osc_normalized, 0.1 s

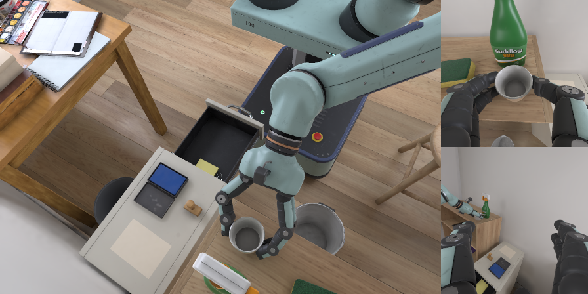R 544 -319 616, 86 51 -7, 51 -85 13, 152, tips 0 -92 177, 15 90 178, -15 90 178. L 809 177 422, 79 6 -61, 8 -100 0, 52, tips 0 38 176, 15 -37 178, -15 -37 178. Camera 917 263 1060, -34 -32 -89, -53 84 -10

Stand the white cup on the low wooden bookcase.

[0.000, 0.000, 0.000, 0.000, 0.000, 0.000, -1.00, 0.000, 0.000, 0.000, 0.000, 0.000, 0.000, 0.000, 0.000, 0.000, 0.001, 0.001, -0.009, 0.000, 0.000, 0.000, 0.50, 0.000, 0.000, 0.000, 0.000, 0.000, 0.000, 0.000, 0.000, 0.000]
